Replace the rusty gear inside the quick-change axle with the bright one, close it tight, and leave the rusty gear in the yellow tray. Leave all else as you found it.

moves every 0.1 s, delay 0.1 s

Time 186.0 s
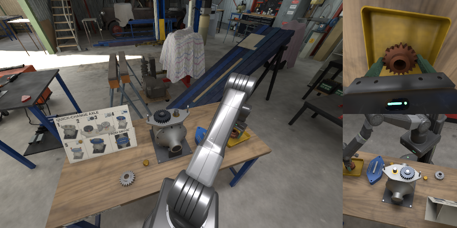C542 R615693409500600500441500581086e567569365

hold
hold
hold
hold
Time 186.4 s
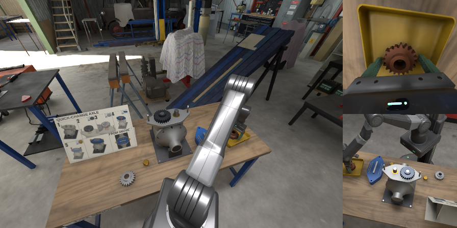C542 R615694409500600500441500581099e568569365

hold
hold
R499481499
R497463498500500500505
R482454492
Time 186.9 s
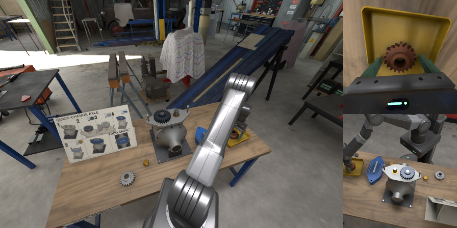C542 R615687409500600500441500581099e566563363

R466456485
R456458481
R452461479
R450463477
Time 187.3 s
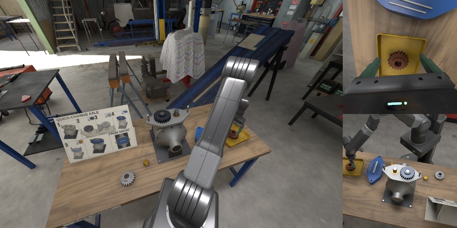C542 R598669401500600500441500581104e554544354

R450463477
R450464477
R450464478
R450464478500499500500
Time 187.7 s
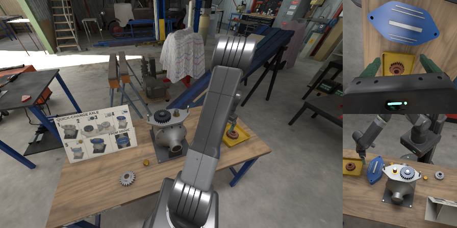C542 R577653392500600500441500581104e538527340

R450464477
R450464477
R450464477499500501500
R450465477
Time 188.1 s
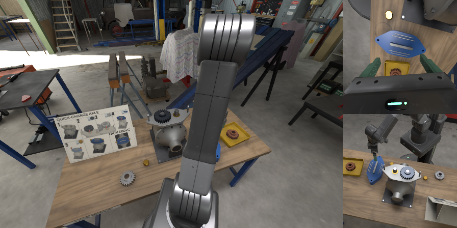C542 R555638382501600500440500580104e524515322

R450465478
R450464478
R450465477500499501500
R448469476
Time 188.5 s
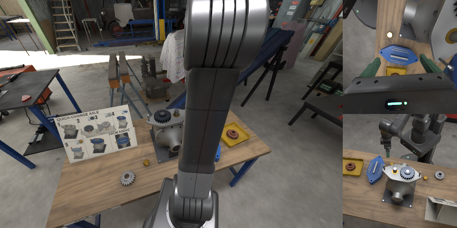C542 R534622373500600501440500580104e516509300

R446474476
R444484475
R442493475
R442506474499499501500
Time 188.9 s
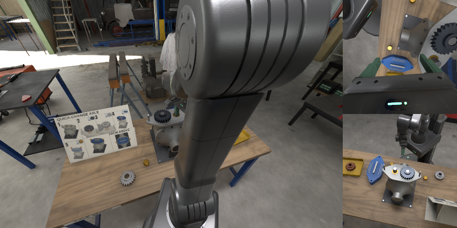C542 R510615362501600501440500580104e516508283

R444517475
R447527477
R450534479
R453540480
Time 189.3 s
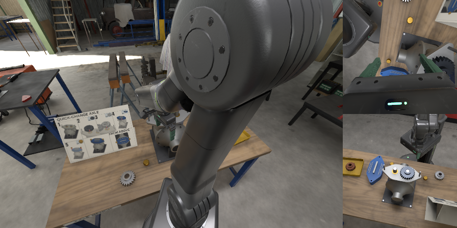C542 R487626352501600500439500579104e514508286

R455542481
R456543481
R456544480500499501500
R456544480
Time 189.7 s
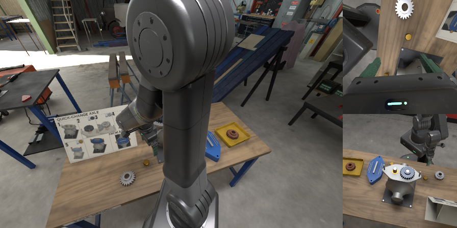C542 R468644343501600500439500579104e498510298

R457544481
R457545481
R457545481
R459544481
